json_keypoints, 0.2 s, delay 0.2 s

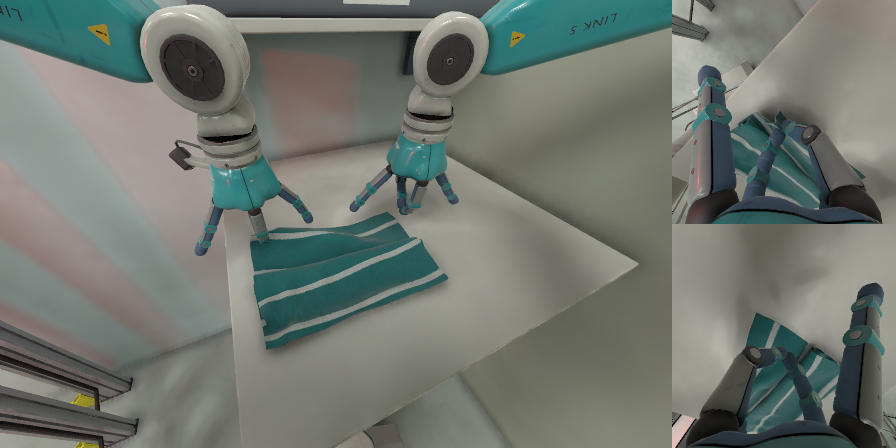R 458 -158 57, 5 0 -100, -100 0 -5, 0, tips 0 -5 122, 90 0 114, 0 6 123, -87 0 116. L 414 79 59, 6 1 -100, 94 34 6, 0, tips 0 6 125, 83 0 119, 0 -7 125, -75 0 122. Base. Head -6 42. Camera 160 -9 297, 74 -8 -67, -10 -99 0
{"right": {"points": [452.0, -158.1, 176.6, 468.3, -158.2, 57.3, 448.3, -158.2, 56.2], "thumb": [0.0, -4.7, 121.7], "index": [90.1, 0.0, 113.8], "middle": [0.0, 5.7, 122.9], "ring": [-86.7, 0.0, 116.1]}, "left": {"points": [407.3, 77.7, 178.7, 423.8, 82.1, 59.6, 405.0, 75.4, 58.4], "thumb": [0.0, 5.7, 124.9], "index": [83.4, 0.0, 118.6], "middle": [0.0, -6.6, 124.5], "ring": [-75.2, 0.0, 122.2]}, "base": [0.0, 0.0, 0.000], "head": [-0.104, 0.734]}

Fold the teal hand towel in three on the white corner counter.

{"right": {"points": [462.8, -152.3, 164.6, 496.3, -150.7, 45.2, 434.5, -155.3, 43.9], "thumb": [0.0, -27.8, 122.6], "index": [96.3, 0.0, 108.5], "middle": [0.0, 28.3, 123.7], "ring": [-95.7, 0.0, 109.2]}, "left": {"points": [407.3, 77.7, 178.7, 424.1, 82.2, 59.5, 404.9, 75.3, 58.3], "thumb": [0.0, -25.1, 100.0], "index": [84.4, 0.0, 118.2], "middle": [0.0, 32.7, 86.9], "ring": [-75.1, 0.0, 122.3]}, "base": [0.1, 0.0, 0.001]}
